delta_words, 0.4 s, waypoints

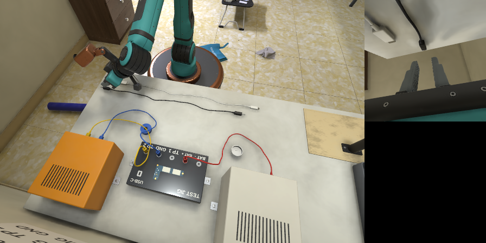R -322 550 510, -73 66 18, -24 0 -97, 26. Camera 607, -1 87 49, 100 1 0

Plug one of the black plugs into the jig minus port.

R left 15 down 41 away 2
